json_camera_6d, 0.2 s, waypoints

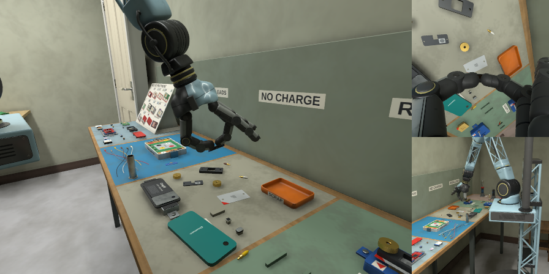R 27 23 568, 41 86 31, 91 -40 -12, 2, tips 0 -14 158, 30 106 172, 0 11 160, -30 98 175. Camera 316, -4 -96 -28
{"arm": {"position": [0.027, 0.023, 0.568], "rotation": [-0.022, -0.335, 0.942, 0.911, -0.396, -0.119], "gripper": 0.002, "thumb": [0.000, -0.014, 0.158], "index": [0.030, 0.106, 0.172], "middle": [0.000, 0.011, 0.160], "ring": [-0.030, 0.098, 0.175]}}

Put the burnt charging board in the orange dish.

{"arm": {"position": [0.082, 0.024, 0.558], "rotation": [0.097, -0.374, 0.922, 0.899, -0.364, -0.243], "gripper": 0.001, "thumb": [0.000, -0.008, 0.154], "index": [0.030, 0.108, 0.171], "middle": [0.000, -0.001, 0.154], "ring": [-0.030, 0.098, 0.175]}}
